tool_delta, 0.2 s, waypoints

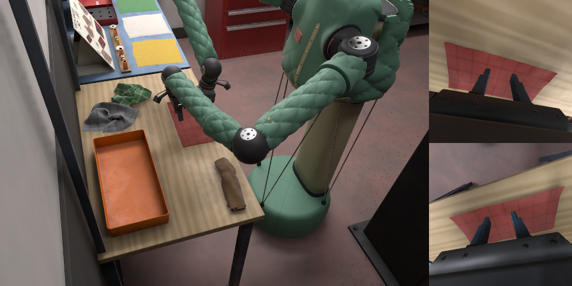R 7 1098 1278, -12 99 -5, 26 -1 -96, 44. L -99 1099 1230, 11 99 4, -36 0 93, 44. Base. Camera 2011, 4 72 70, 100 -5 0

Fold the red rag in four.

R499505501500501495500 L504508500501499506500 B500500500
